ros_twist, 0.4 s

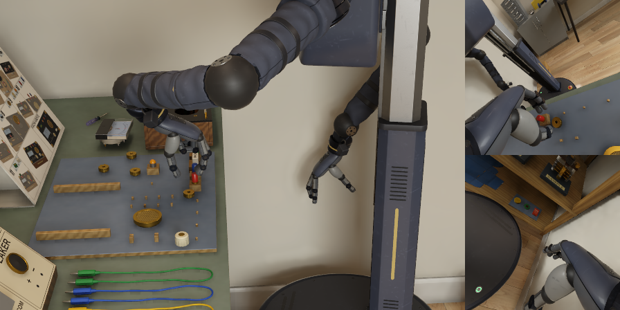R 70 -264 533, -33 -3 -94, 94 7 -33, 96, tips 15 -12 123, 21 106 124, 4 106 125, -13 107 122, -28 104 102. L 337 327 895, 0 0 -100, 87 49 0, 31, tips 15 -24 125, 24 -70 125, 6 -70 125, -10 -41 66, -22 -39 60. Base. Camera -96 1771 1658, 20 -88 -44, -98 -21 -4

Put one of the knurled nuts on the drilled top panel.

right_twist: {linear: {x: 0.000, y: 0.000, z: 0.000}, angular: {x: 0.00, y: 0.00, z: 0.00}}
right_gripper: {position: 0.096}
right_thumb: {thumb_x: 0.000, thumb_y: 0.000, thumb_z: 0.000}
right_index: {index_x: 0.000, index_y: 0.000, index_z: 0.000}
right_middle: {middle_x: 0.000, middle_y: 0.000, middle_z: 0.000}
right_ring: {ring_x: 0.000, ring_y: 0.000, ring_z: 0.000}
right_little: {little_x: 0.000, little_y: 0.000, little_z: 0.000}
left_twist: {linear: {x: 0.000, y: 0.006, z: -0.077}, angular: {x: 0.03, y: 0.00, z: 0.00}}
left_gripper: {position: 0.031}
left_thumb: {thumb_x: 0.000, thumb_y: 0.000, thumb_z: 0.000}
left_index: {index_x: 0.000, index_y: 0.000, index_z: 0.000}
left_middle: {middle_x: 0.000, middle_y: 0.000, middle_z: 0.000}
left_ring: {ring_x: 0.000, ring_y: 0.000, ring_z: 0.000}
left_little: {little_x: 0.000, little_y: 0.000, little_z: 0.000}
cmd_vel: {linear: {x: 0.000, y: 0.000}, angular: {z: 0.000}}
